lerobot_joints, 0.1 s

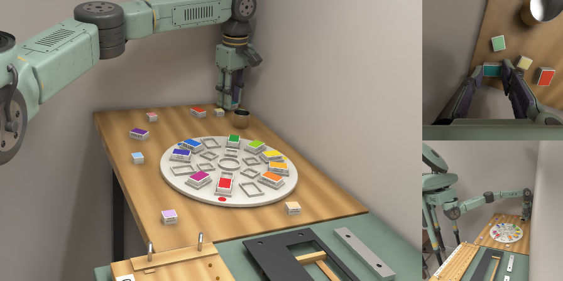R joints -58 99 91 46 84 92 80, 803 391 29, 5 2 -100, -93 -35 -5, 35. Torso joints 565. Camera 291 -616 438, 38 82 -43, 92 -38 8
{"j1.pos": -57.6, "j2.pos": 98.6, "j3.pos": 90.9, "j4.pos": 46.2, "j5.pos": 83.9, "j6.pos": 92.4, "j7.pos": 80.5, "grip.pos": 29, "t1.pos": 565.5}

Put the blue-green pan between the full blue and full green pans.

{"j1.pos": -58.0, "j2.pos": 101.3, "j3.pos": 89.8, "j4.pos": 47.1, "j5.pos": 82.7, "j6.pos": 94.8, "j7.pos": 77.8, "grip.pos": 25, "t1.pos": 565.5}
